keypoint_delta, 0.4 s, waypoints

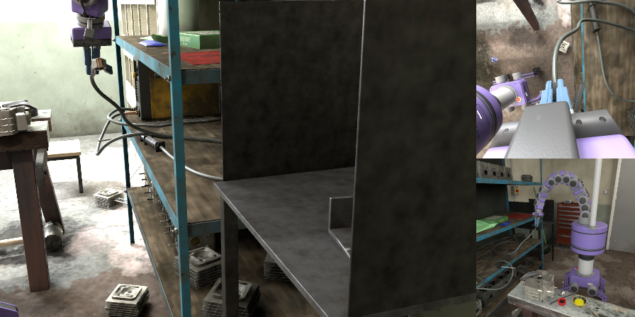R -387 165 1407, -14 93 33, 92 0 40, 10. Base. Camera 470, 0 28 96, 100 1 0

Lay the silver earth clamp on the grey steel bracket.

R498500504510500503492500495 B494478496
